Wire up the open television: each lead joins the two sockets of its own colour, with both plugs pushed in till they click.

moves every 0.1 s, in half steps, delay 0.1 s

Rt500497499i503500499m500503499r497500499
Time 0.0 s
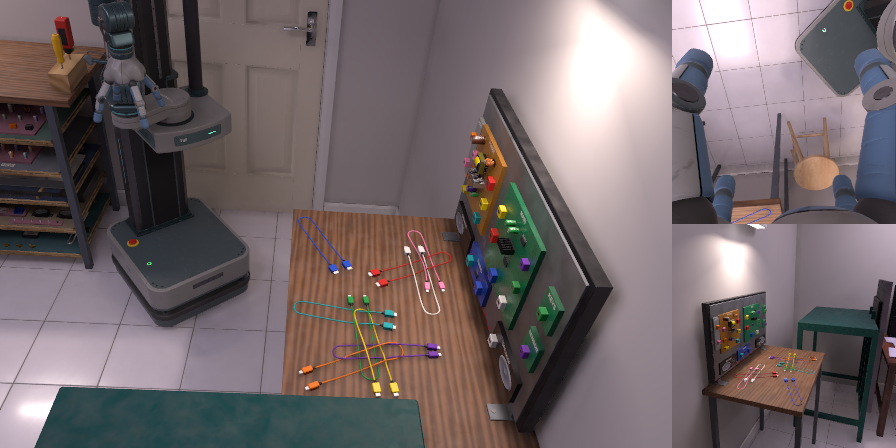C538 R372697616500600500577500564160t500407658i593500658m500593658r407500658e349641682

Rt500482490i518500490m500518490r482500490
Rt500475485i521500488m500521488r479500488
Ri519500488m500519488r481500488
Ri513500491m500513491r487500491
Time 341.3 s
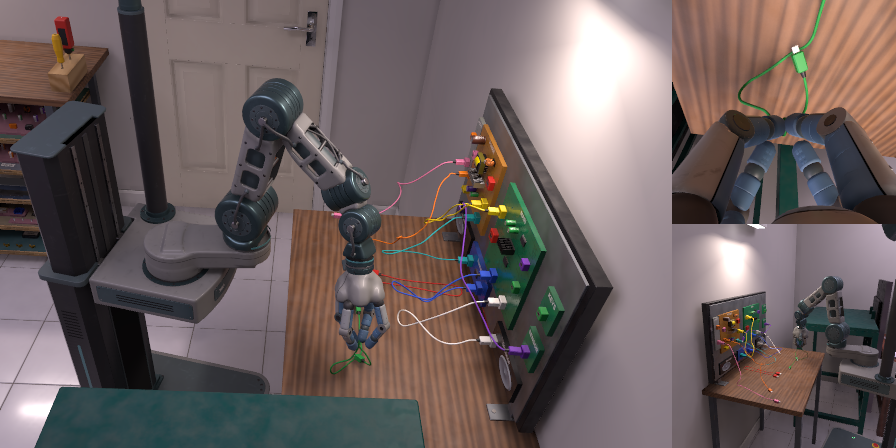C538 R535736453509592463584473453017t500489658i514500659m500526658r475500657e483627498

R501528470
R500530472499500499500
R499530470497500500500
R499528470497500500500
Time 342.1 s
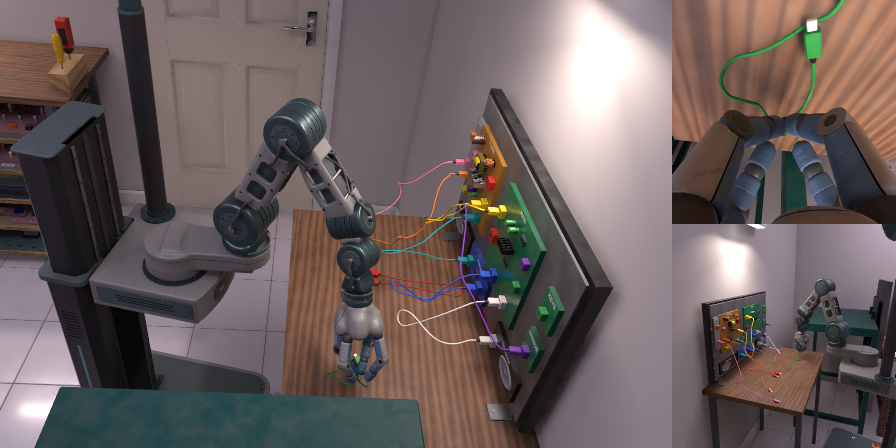C538 R536748440509592461584471453017t500489658i514500659m500526658r475500657e494631488

hold
hold
hold
hold
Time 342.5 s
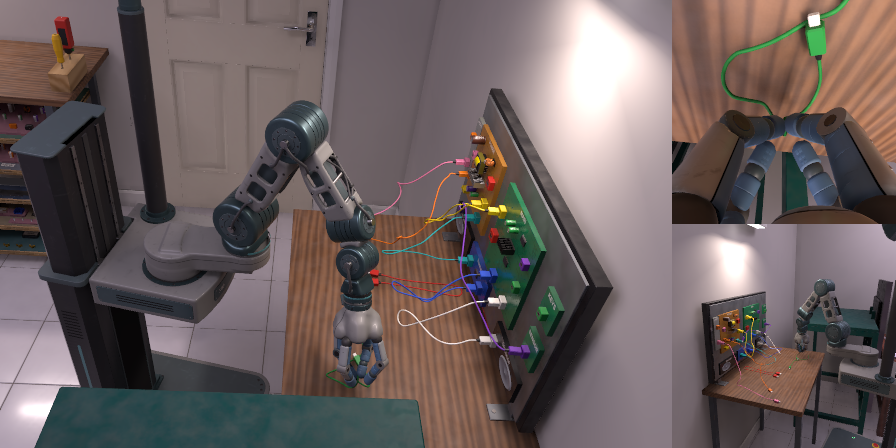C538 R535749439510591461583471453017t500489658i514500659m500526658r475500657e494631487

R500500503
hold
hold
hold
Rt500490500i510500500
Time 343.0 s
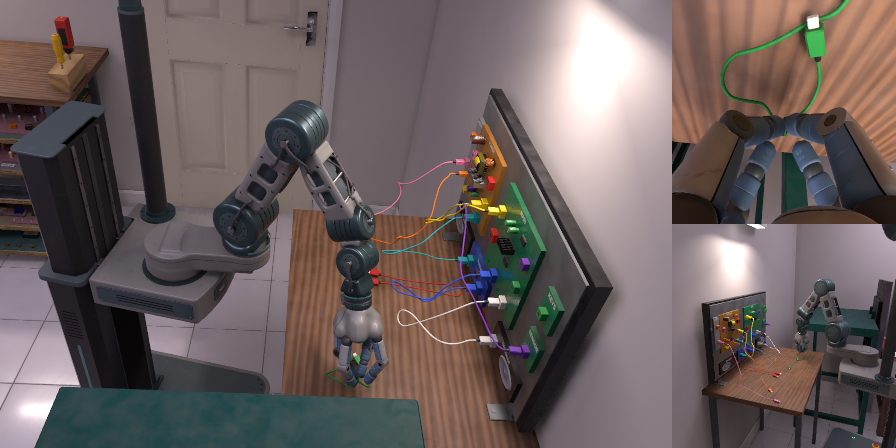C538 R536749440510591461583471453017t500489658i514500659m500526658r475500657e494631487

Rt500487499
Ri510500500
Ri505500499
hold
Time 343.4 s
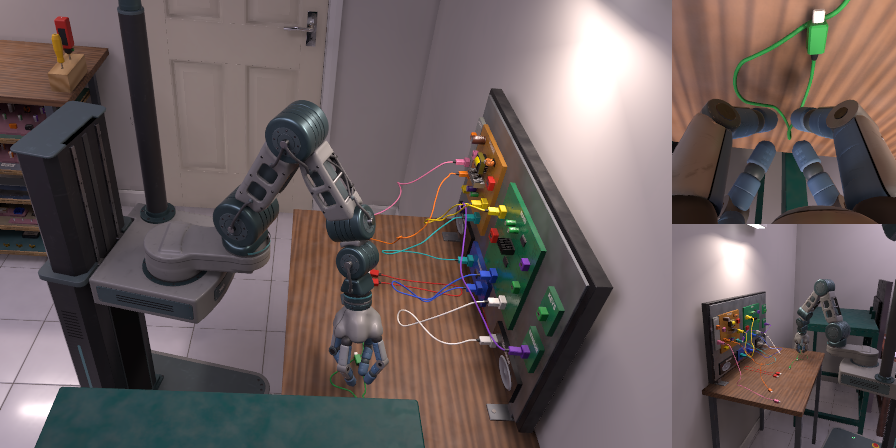C538 R536749440510591461583471453028t500478658i522500659m500526658r475500657e494631487

Rt500499500
hold
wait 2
R496470504500494500500t500495500i505500500m500503500r497500501
R491438511501486501500
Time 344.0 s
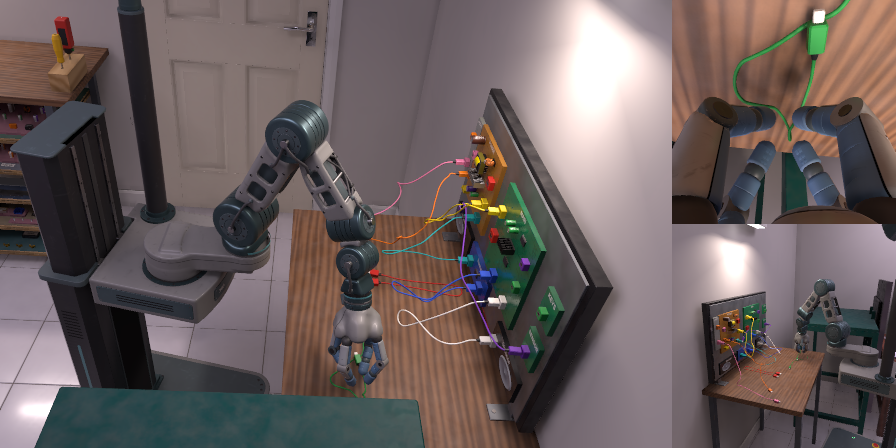C538 R535749440510591461584471453031t500476657i524500658m500526658r475500657e494631487

R484420521504476501500i504500500
R482418530506466503500r498500500
R480418534507458504500
R484424538508454506500
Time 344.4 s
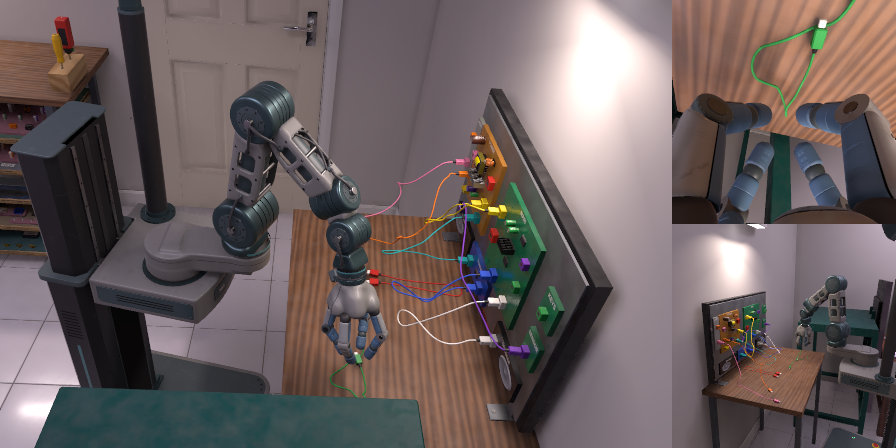C538 R532732445516593466592473470038t500471657i529500658m500528658r472500658e477626493

R496446541511450509500
R508472542514446509500
R520496540516444510500
R527510538516442510500
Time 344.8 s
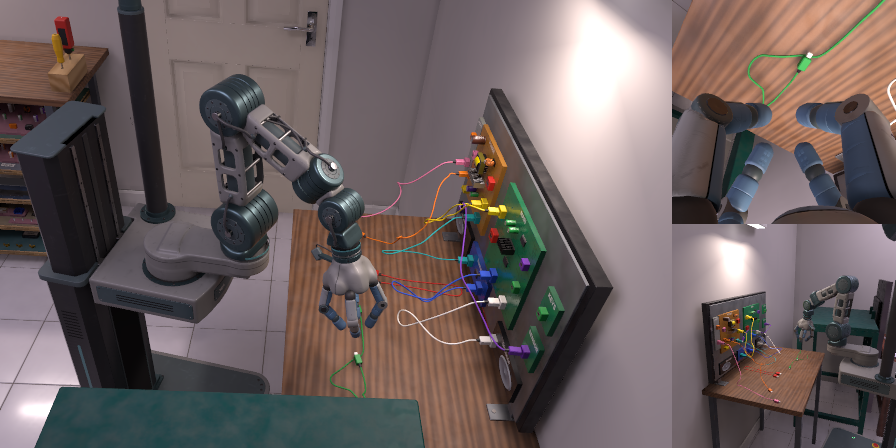C538 R532722454521596480598479504038t500471657i529500658m500528658r471500658e463625497

R530520541517442509500
R530524541517444509500
R527524538517444506500
R525522537517444503500
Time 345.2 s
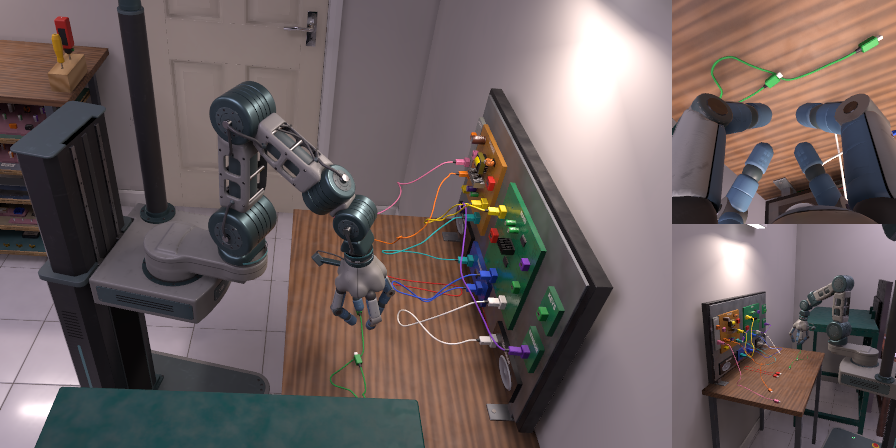C538 R538727463518598499589483542038t500471657i529500658m500529658r471500658e469625490

R523520537517444500500
R520520537518444499500
R515518535518444496500
R513516535520446494500
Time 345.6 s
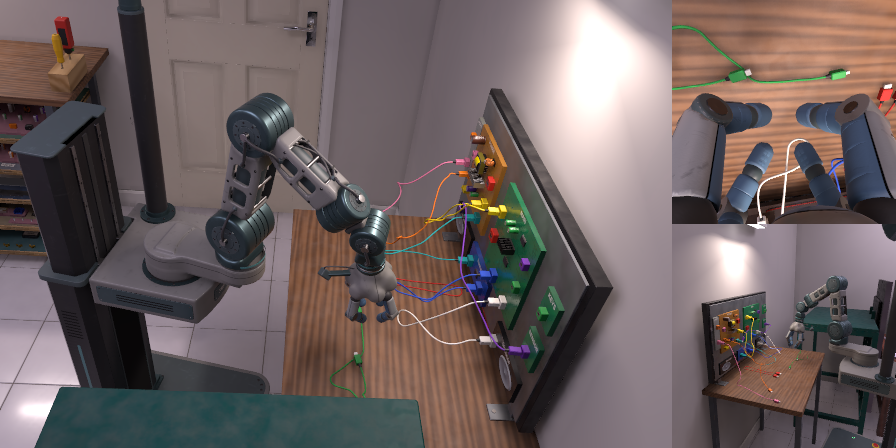C538 R542730470515598516569478569039t500471657i529500658m500529658r471500658e478626482

R511514534520446492500
R510514533521446490500
R508514531521446487500
R504512530521448484500
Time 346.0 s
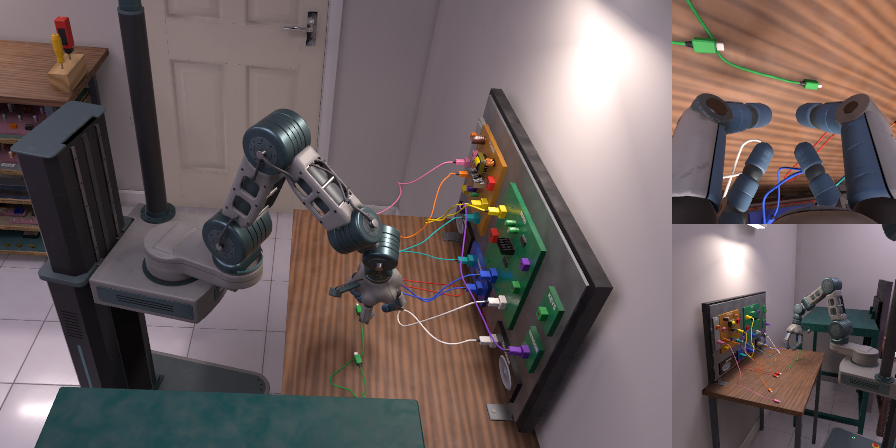C538 R545734479508593537531463587039t500471657i529500658m500529658r471500658e486629473

R503510528523450483500
R500508525524450482500
R497508523523450480500
R497506523523452477500
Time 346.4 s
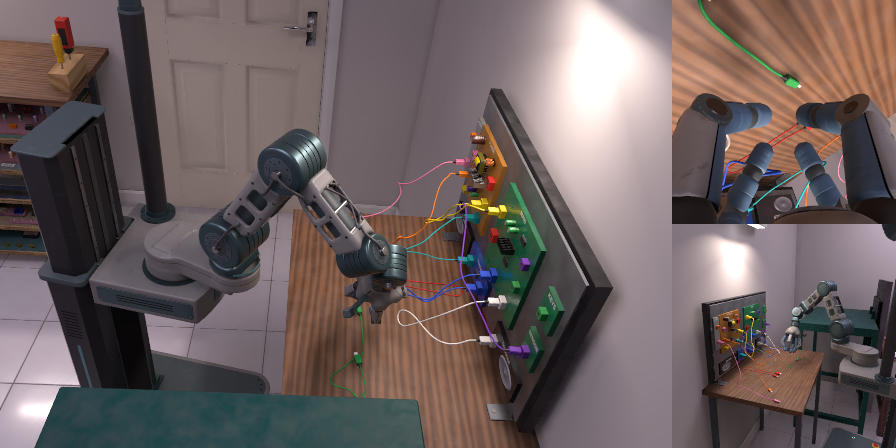C538 R545736485502585553492447585039t500471657i529500658m500529658r471500658e494634465

R493504521524454476500
R493504518526454475500
R490504516526454472500
R489506517526456472500
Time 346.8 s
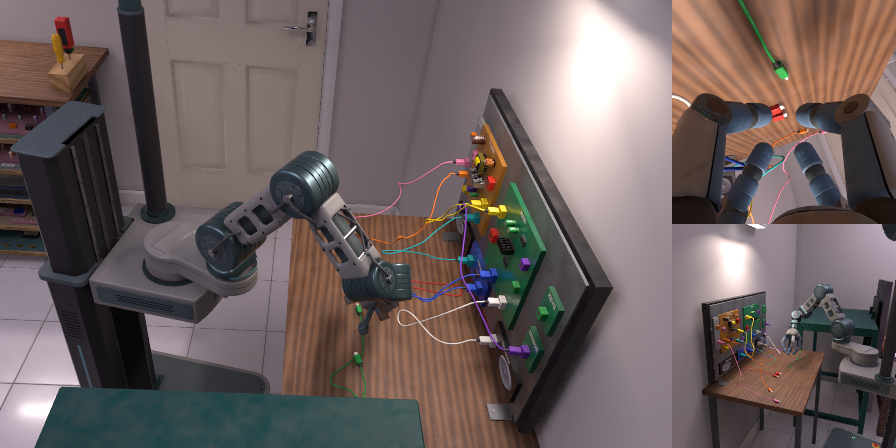C538 R543736490496575566455439565039t500471657i529500658m500529658r471500658e500640457

R486512514526458472500
R487522513526460472500
R490538510520470477500
R494548506511480486500
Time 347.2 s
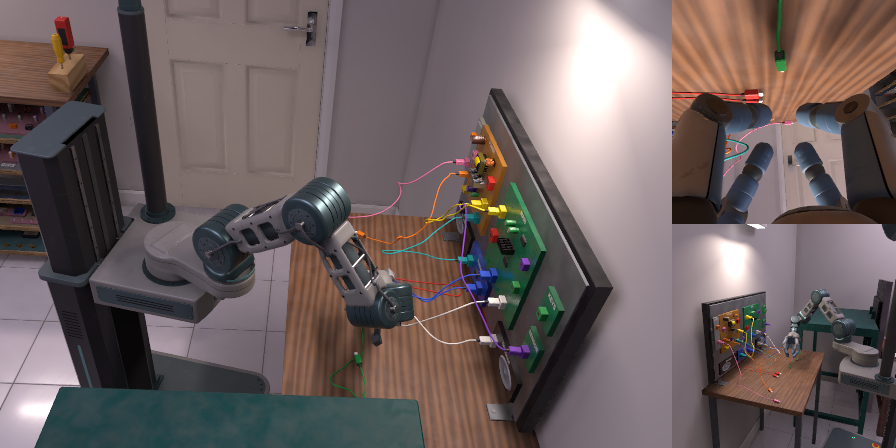C538 R541740493488563576427442536039t500471657i529500658m500529658r471500658e506649450

R497534503504490493500
R499514501
hold
hold
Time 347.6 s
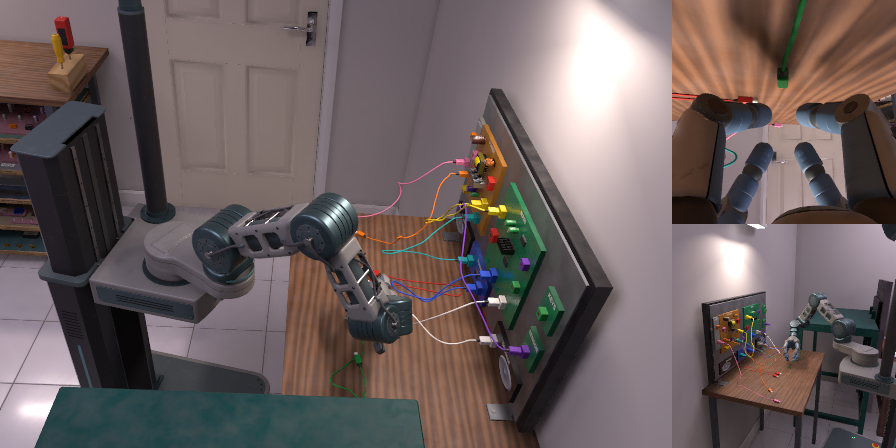C538 R540745494486561578422445529039t500471657i529500658m500529658r471500658e510655448

hold
R500518508501502501500
R500534514
R501540516501502501500
R500536508500502500500
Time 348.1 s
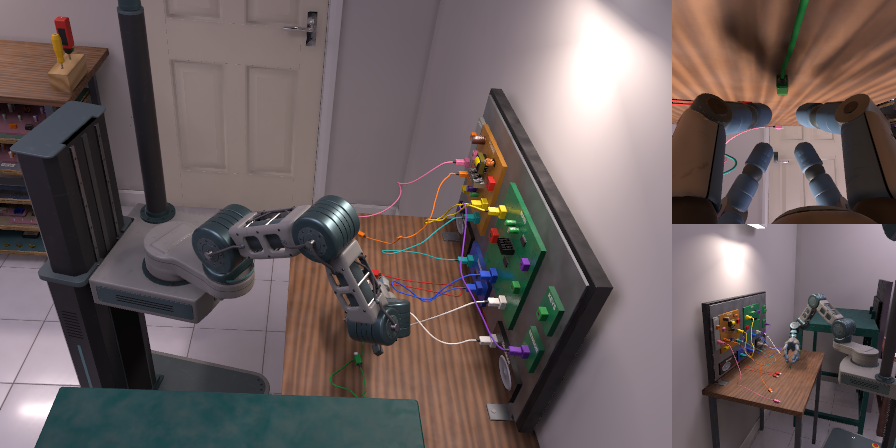C538 R540748495486561578423444530039t500471657i529500658m500529658r471500658e511657448

R499530504
R500524500
R500514500
hold
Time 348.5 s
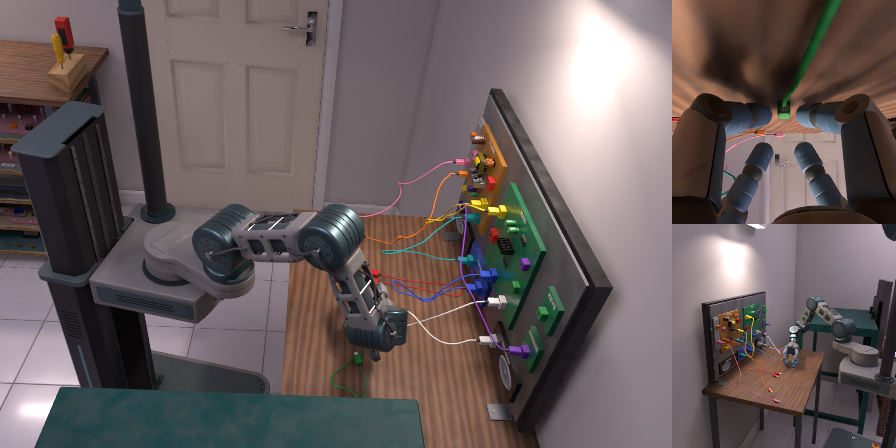C538 R540756497486560579423444530039t500471657i529500658m500529658r471500658e514661447

hold
R500502500t500506500i494500500m500494500r506500500
R500504500t500510500i490500500r511500500
R500506500t500505500i495500500r505500500
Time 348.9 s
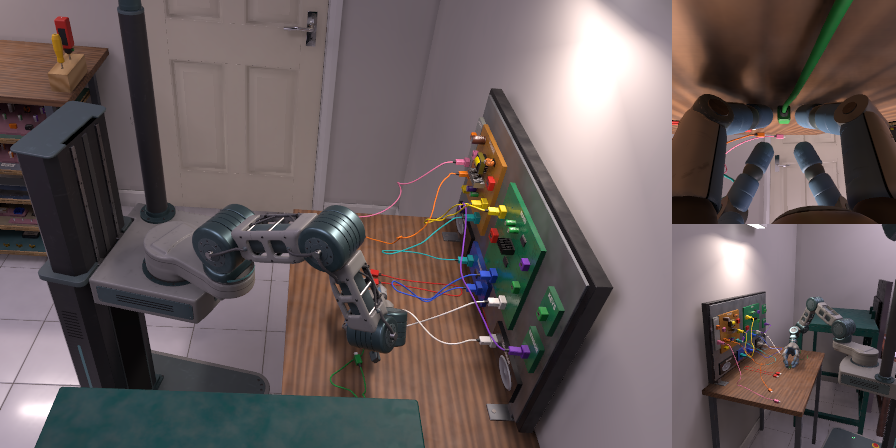C538 R540756497487561578423444530033t500474657i526500658m500526658r473500658e514662447

R500506500t500505500i495500500m500494500r506500500
R500506500t500505498i492500497m500491497r508500497
Rt500516492i476500487m500477487r524500487
R500504500t500518490i472500483m500473483r528500483
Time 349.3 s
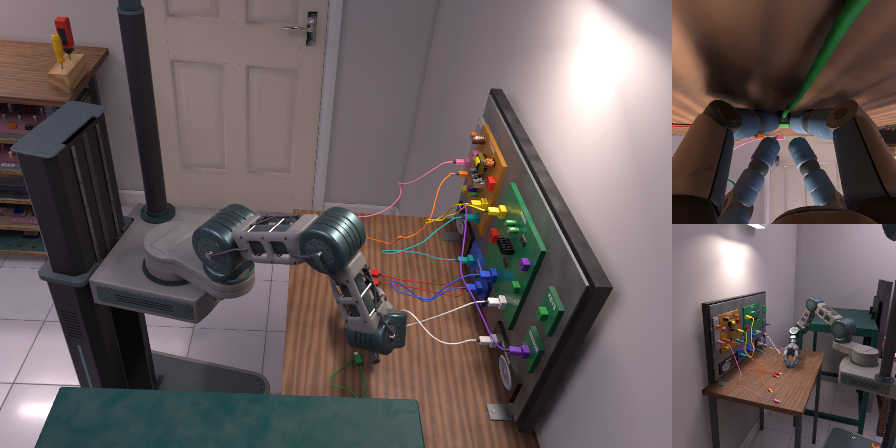C538 R540757497487561578423444530021t500480657i520500657m500520657r481500657e514663447

R500504500t500512494i481500490m500487492r514500492
R500504500t500507497i488500494m500497498r503500498
R500504500i487500493m500496498r504500498
Rt500510495i484500491m500492496r508500495
R500506500t500512494i481500489m500489494r511500493
Rt500514493i478500487m500486492r514500491
Rt500515492i475500485m500484490r516500490
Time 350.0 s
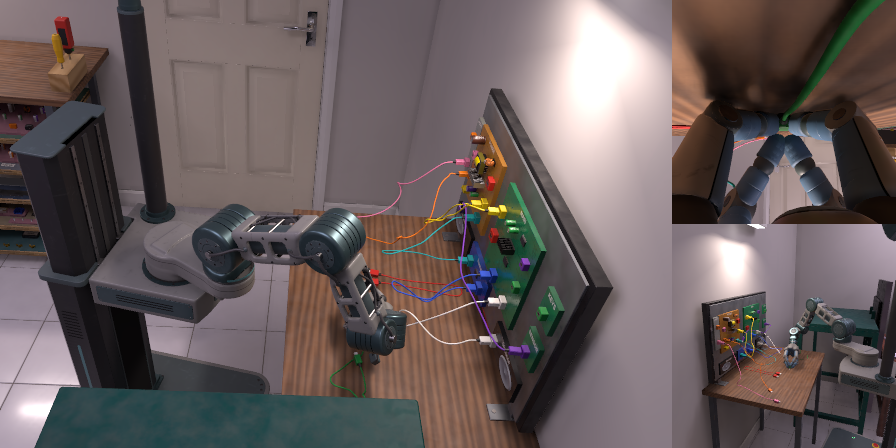C538 R540758497487561578423444530009t500483656i517500656m500510652r491500652e514663447

Rt500517490i473500482m500482487r518500487
Ri473500483m500482488r518500488
hold
Rt500518490i472500482m500481487r519500487
hold
hold
Rt500517491i471500481m500510506r488500506
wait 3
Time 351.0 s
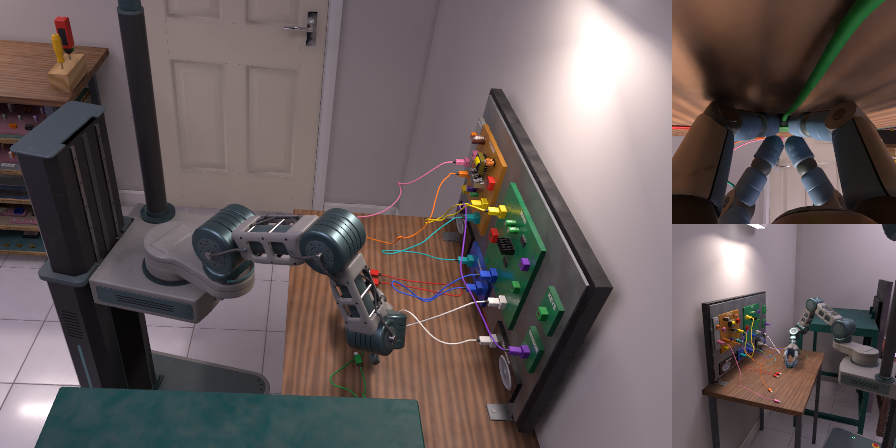C538 R540758497487561578423444530014t500483655i517500656m500516656r484500656e514663447

hold
hold
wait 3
R500474500499502501500
R499442501496506501500
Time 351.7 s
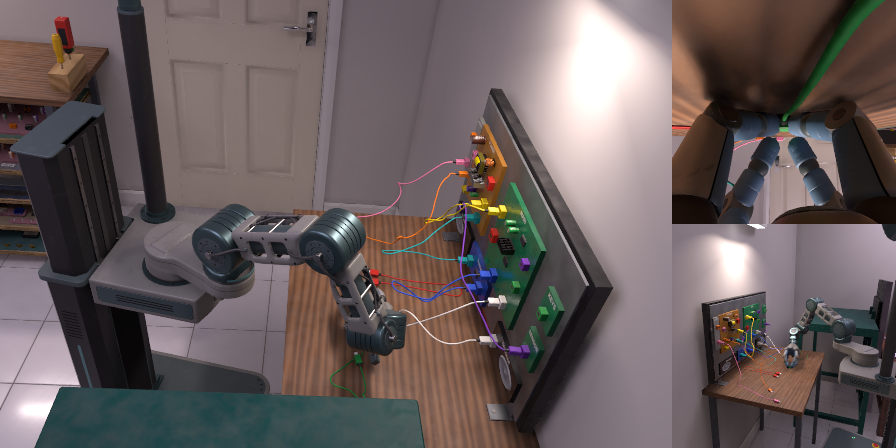C538 R540758497487561578423444530017t500483655i517500656m500519658r480500657e514663447

R493412501492512503500
R492398500486520503500
R489390500482528504500
R486388503479536504500e390392573
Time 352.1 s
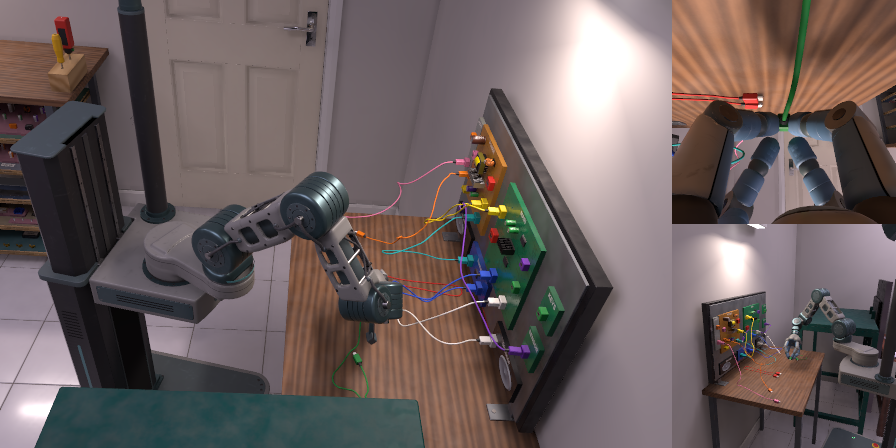C538 R539739497495567574428446544017t500483655i517500656m500519658r480500657e505647452

R484386504476540504500e374406589
R484384504473540504500
R483384503472540506500
R487386501472542503500
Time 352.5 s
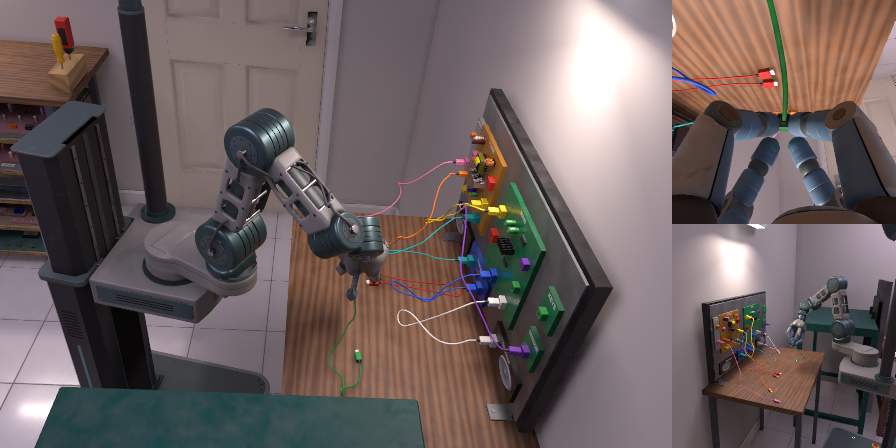C538 R536718497511578562444454569017t500483655i517500656m500519658r480500657e479627469

R499396496469540497500
R513412487466538489500
R530438479463532480500
R542462472463524472500
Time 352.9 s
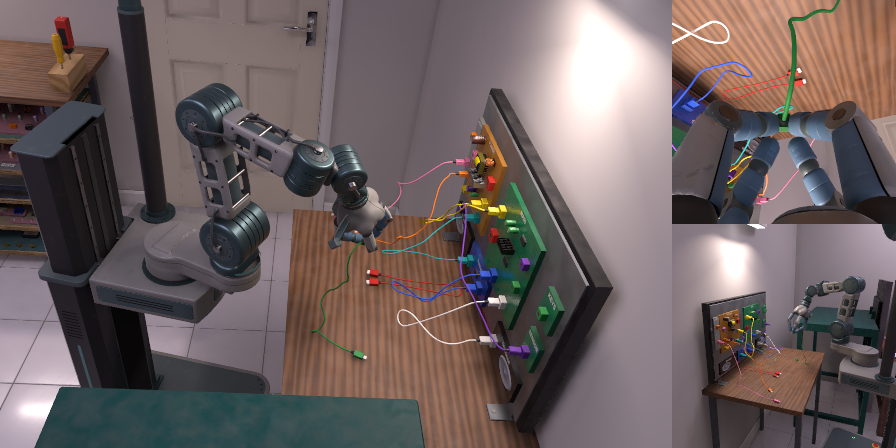C538 R536697495528589537467473591017t500483655i517500656m500519658r480500657e454626487

R551484466460518466500
R557496461460516463500
R559504461459514462500
R561508456458514463500
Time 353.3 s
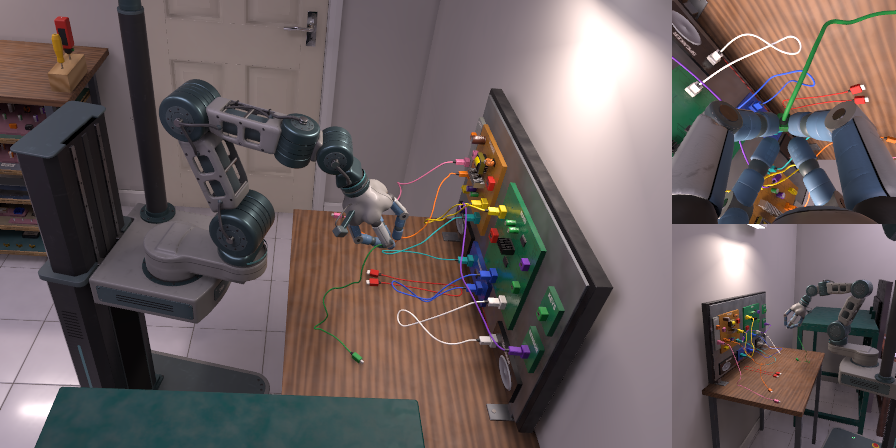C538 R547692488552585508479504598018t500483655i517500656m500519658r480500657e443630497

R561510456456514462500
R559510458456512462500
R552508462462510465500e541484527
R547506468468510470500e559480554
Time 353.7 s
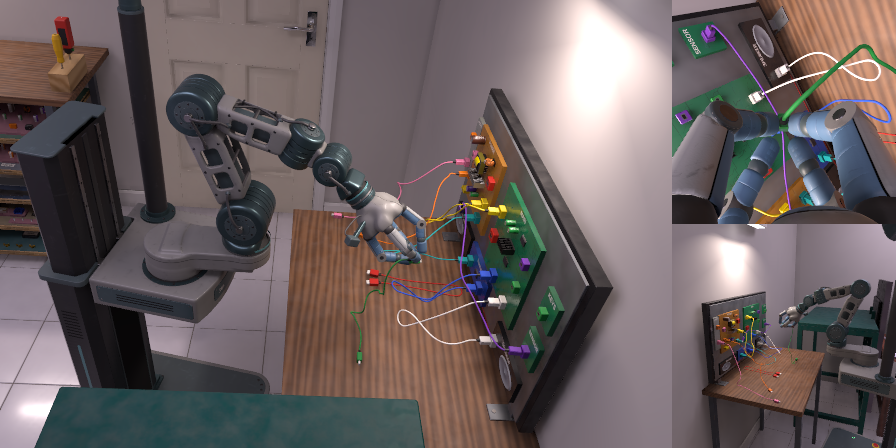C538 R561694477574563477496538592018t500483655i517500656m500519658r480500657e445629502

R545506469469510472500e579478562
R551510466465512467500e607480545
R559512461462512465500e639492526
R569514459462512465500e664516514
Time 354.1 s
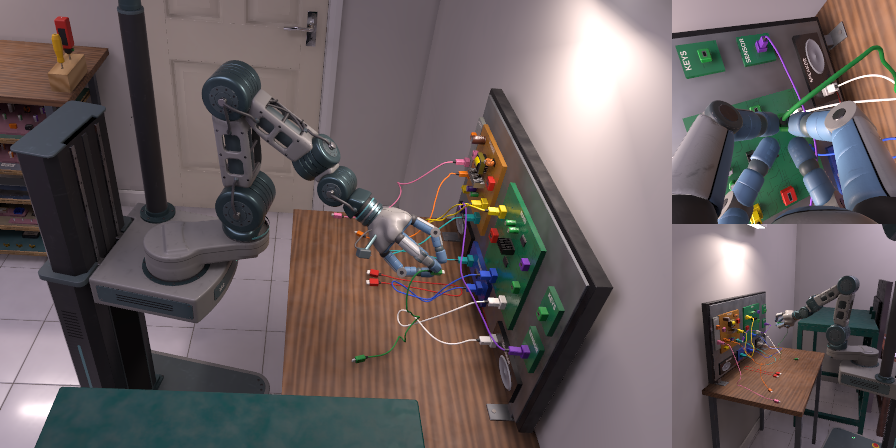C538 R572694469583538459514557581018t500483655i517500656m500519658r480500657e461625512

R575514465462512467500
R578516473466508472500
R578516479475506477500
R569514487484504484500
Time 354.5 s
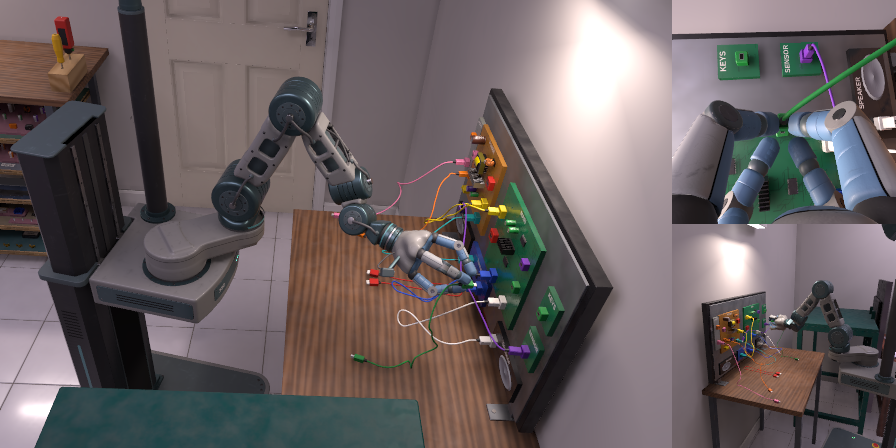C538 R587696462585509447533569564018t500483655i517500656m500519658r480500657e492632514

R557512494492502491500
R534508497
hold
hold
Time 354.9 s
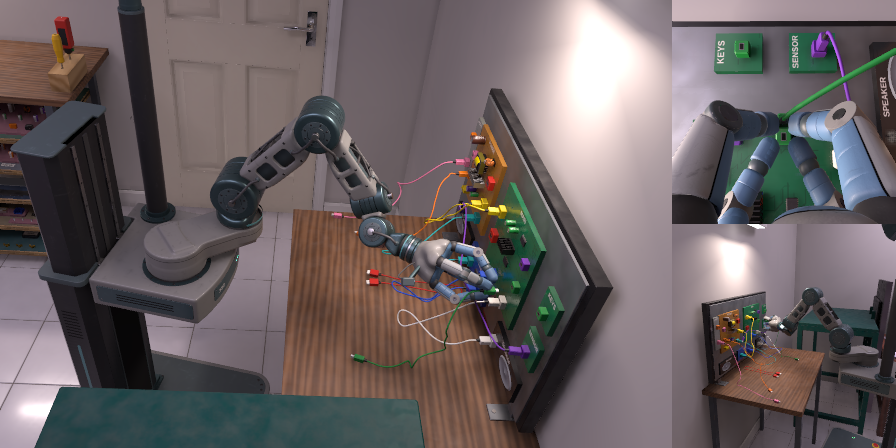C538 R597697461584501446538571560018t500483655i517500656m500519658r480500657e505642515

hold
hold
R517500511497500500500
R531500520
R535502518
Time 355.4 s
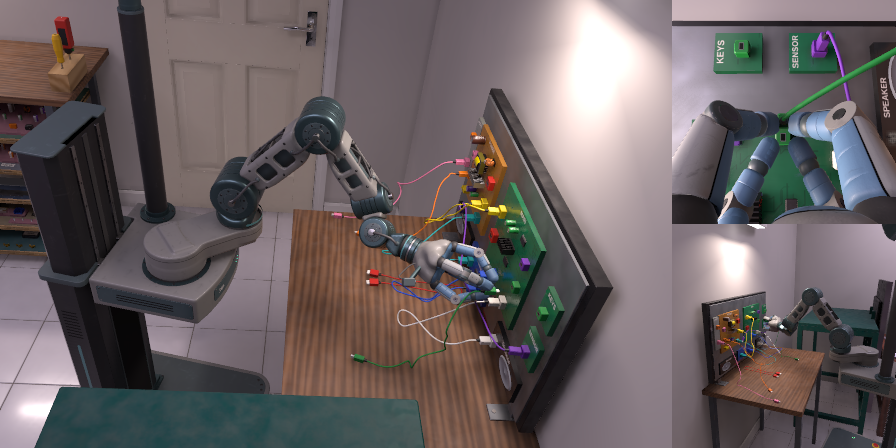C538 R598697461584501446538571559018t500483655i517500656m500519658r480500657e506642515

R528502509499500501500
R517502503
R510500501
R507498501
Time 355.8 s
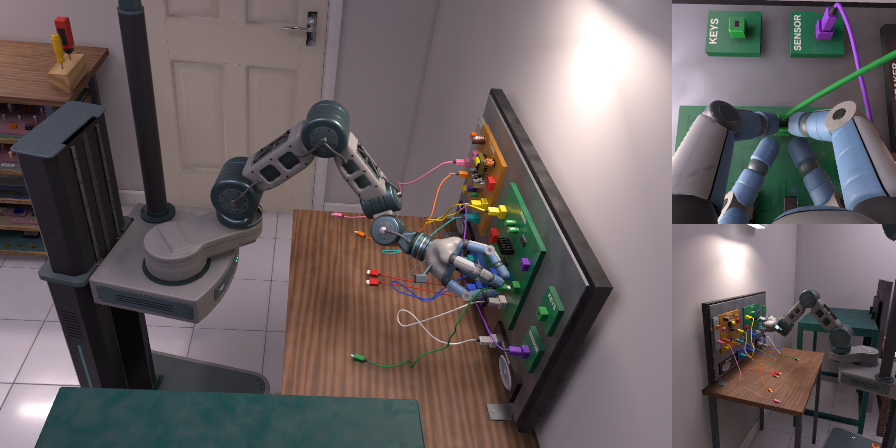C538 R604698464584501446537572559018t500483655i517500656m500519658r480500657e509645517

R507500499
R507502499
R508502500
R511500503
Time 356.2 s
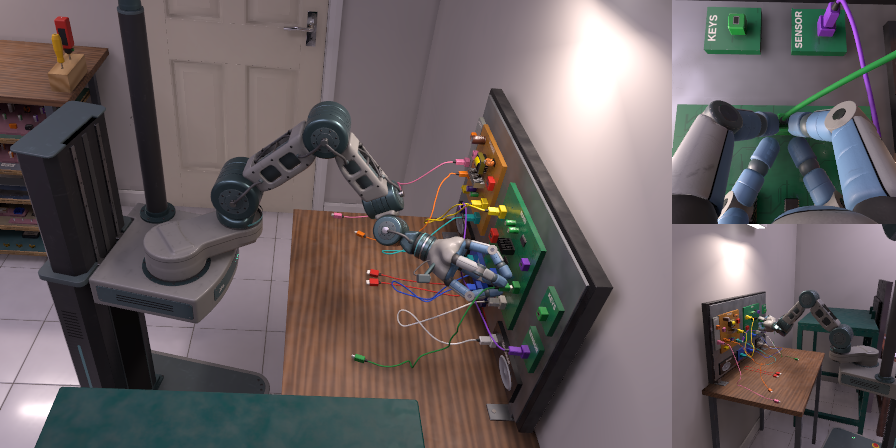C538 R605697464584501446537572559018t500483655i517500656m500519658r480500657e510645517

R514502503500500500500
R516502504
R518502504
R520502503
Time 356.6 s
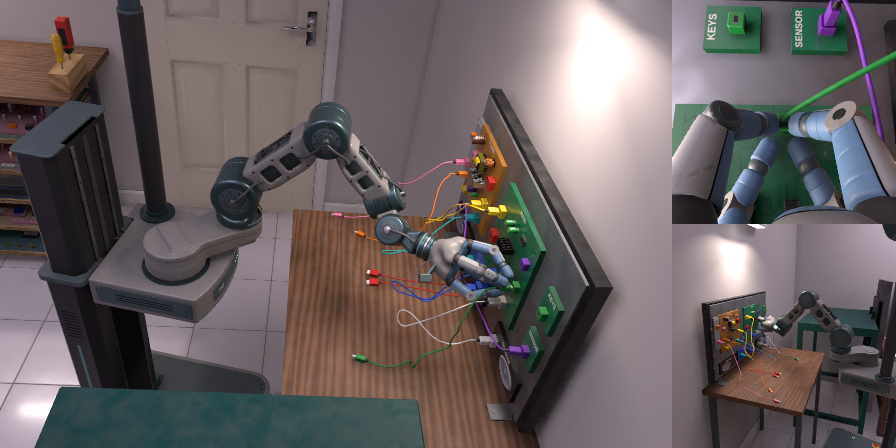C538 R606697464584500445538572558018t500483655i517500656m500519658r480500657e511646517

R518502501
R521502501
R523502500
R524502501
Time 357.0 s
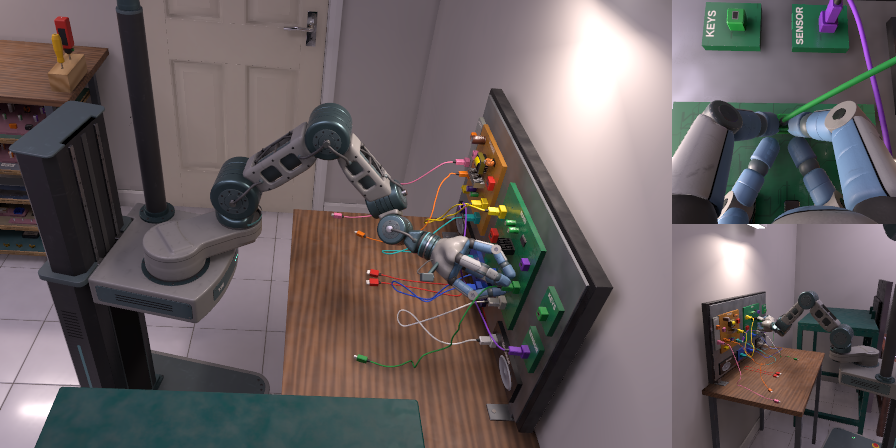C538 R607697464583501445538572558018t500483655i517500655m500519658r480500657e511647517

hold
Rr499500500
Rr498500500
hold
R516502501t500509496i485500492r499500501
R503502500t500501500i501500500r500500501
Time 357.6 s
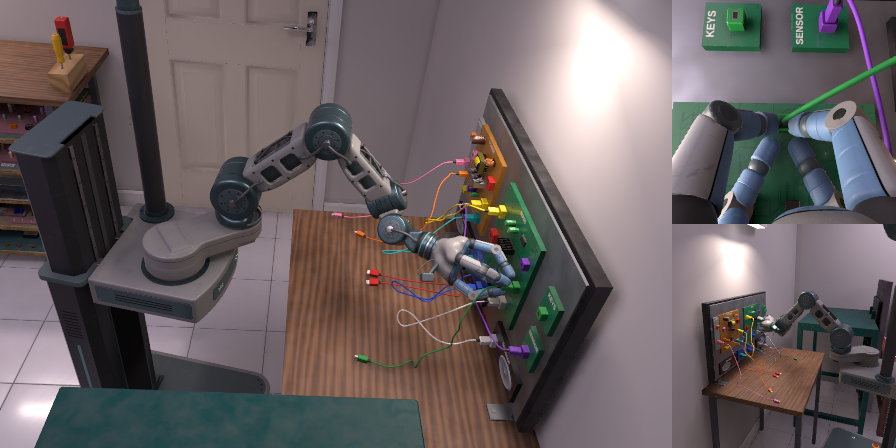C538 R607697464583500445538572558018t500483655i517500655m500519658r481500657e511647517

R496502499t500498500i502500500m500502500r498500500
R496502496t500496500i503500500m500505500r496500500
R482502499t500492500i507500500m500509500r491500500
R456500510t500490501i510500501m500508500
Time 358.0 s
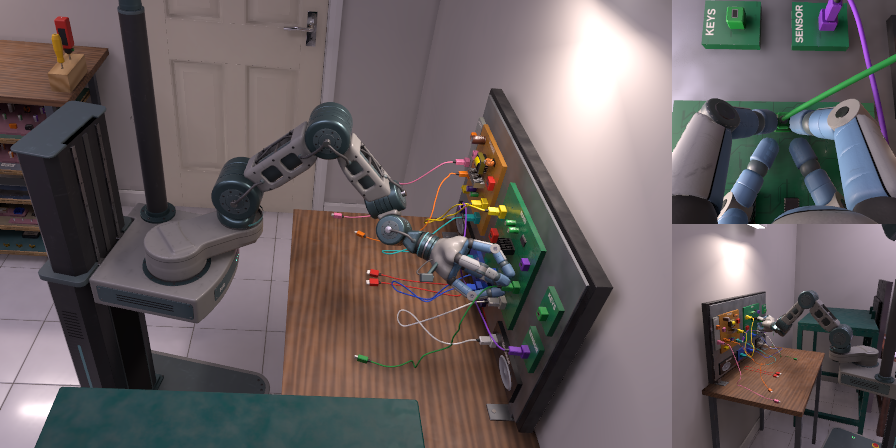C538 R607698465584500446537572558024t500479656i520500656m500522658r478500657e511646517

R433498527t500491501i508500501
R422498541t500497501
R422500544510506496500i501500501
R426498537525516489500
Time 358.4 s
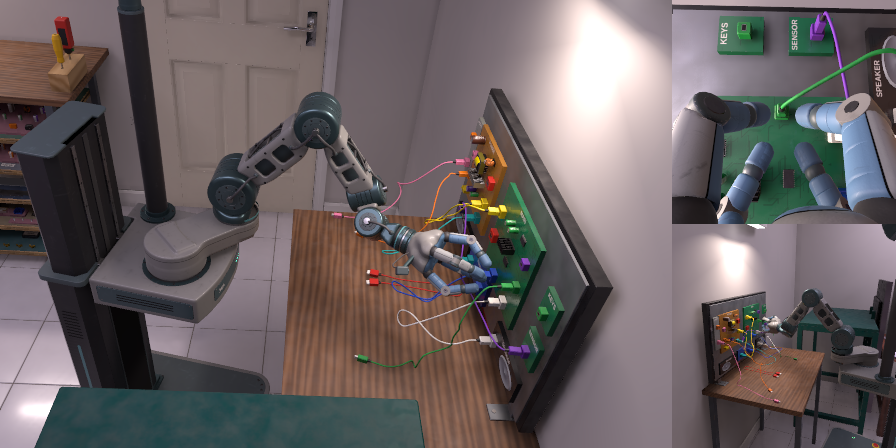C538 R592698470584501446537571559040t500470657i529500657m500529658r472500658e504643522

R436498527540522483500t500501500e445492555
R449498514547526482500
R460496506548526480500
R467498501550526482500
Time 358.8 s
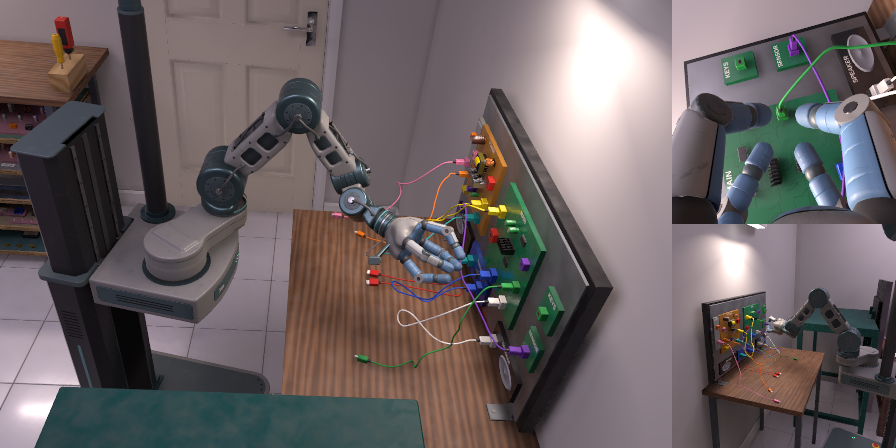C538 R580698475576509435554547570039t500471657i528500658m500529658r471500658e494641532

R470498499550528482500
R472496497550528482500
R475498497548526480500
R475498494548526480500
